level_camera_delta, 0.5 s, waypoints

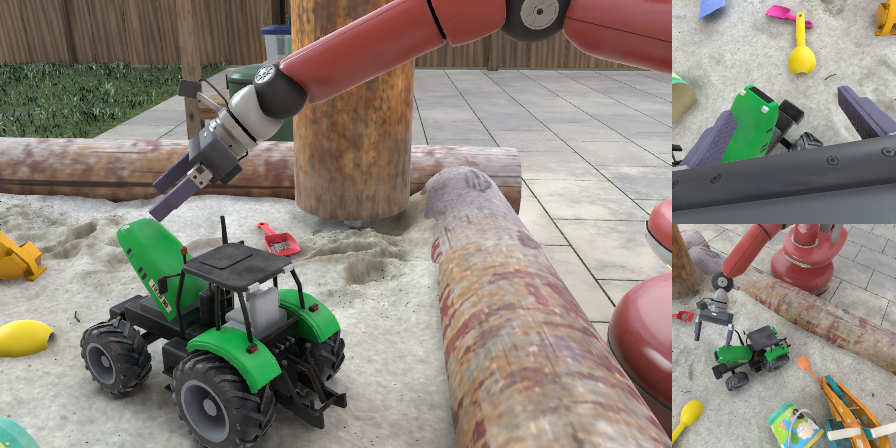R -247 277 827, -76 63 -17, -23 0 97, 110. Camera 514, 0 36 93, 100 0 0

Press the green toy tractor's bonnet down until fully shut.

R481557513500500500500
